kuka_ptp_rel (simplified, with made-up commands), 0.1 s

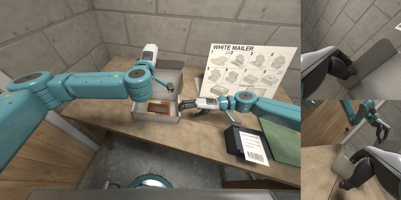R joints 63 67 -81 102 149 -38 -95, 437 -183 67, 11 49 -86, 16 85 50, 73, tips 15 3 124, 21 91 125, 4 91 125. L joints 85 18 -84 116 -5 -91 83, 567 -10 270, 72 -8 -69, -69 7 -72, 0, tips 15 -39 123, 22 -51 125, 4 -51 125. Torso joints 271. Base. Head 0 52. Camera 156 1 519, 62 0 -78, 0 -100 0

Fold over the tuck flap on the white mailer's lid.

R: PTP_REL {A1 -0.06, A2 -0.11, A3 0.01, A4 -0.20, A5 0.05, A6 -0.07, A7 -0.09}
R: GRIP(58.1)
L: PTP_REL {A1 -0.96, A2 0.00, A3 -3.29, A4 -0.80, A5 -5.48, A6 0.12, A7 2.57}
